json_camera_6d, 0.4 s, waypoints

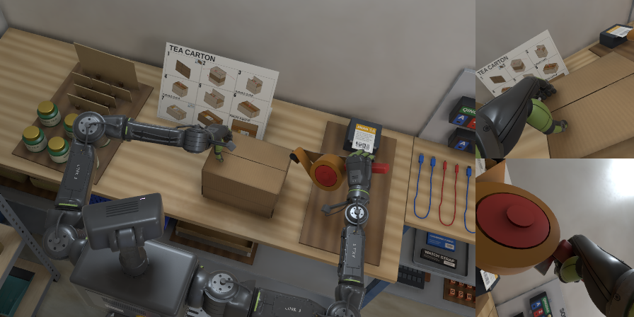R 390 -5 1531, 52 -41 75, -34 -90 -25, 0, tips 10 54 110, 20 35 78, 5 37 77, -8 26 76, -19 27 77. L -44 -31 1625, 17 53 83, -31 83 -47, 67, tips 16 -8 124, 21 -90 126, 4 -91 125, -12 -88 121, -28 -93 108. Base. Camera 1582, 7 -52 -85
{"right": {"position": [0.390, -0.005, 1.531], "rotation": [-0.780, 0.126, 0.613, -0.344, -0.904, -0.253], "gripper": 0.000, "thumb": [0.010, 0.054, 0.110], "index": [0.020, 0.035, 0.078], "middle": [0.005, 0.037, 0.077], "ring": [-0.008, 0.026, 0.076], "little": [-0.019, 0.027, 0.077]}, "left": {"position": [-0.044, -0.031, 1.625], "rotation": [0.936, 0.176, -0.306, -0.310, 0.826, -0.470], "gripper": 0.067, "thumb": [0.016, -0.008, 0.124], "index": [0.021, -0.090, 0.126], "middle": [0.004, -0.091, 0.125], "ring": [-0.012, -0.088, 0.121], "little": [-0.028, -0.093, 0.108]}, "base": [0.000, 0.000, 0.000]}

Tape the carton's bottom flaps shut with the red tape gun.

{"right": {"position": [0.381, -0.016, 1.525], "rotation": [-0.720, 0.224, 0.657, -0.474, -0.850, -0.230], "gripper": 0.000, "thumb": [0.012, 0.072, 0.100], "index": [0.020, 0.033, 0.072], "middle": [0.006, 0.034, 0.069], "ring": [-0.008, 0.026, 0.072], "little": [-0.016, 0.027, 0.074]}, "left": {"position": [-0.044, -0.025, 1.633], "rotation": [0.933, 0.184, -0.309, -0.319, 0.822, -0.472], "gripper": 0.070, "thumb": [0.015, -0.006, 0.124], "index": [0.021, -0.089, 0.126], "middle": [0.004, -0.091, 0.125], "ring": [-0.013, -0.091, 0.122], "little": [-0.028, -0.093, 0.108]}, "base": [0.000, 0.000, 0.000]}
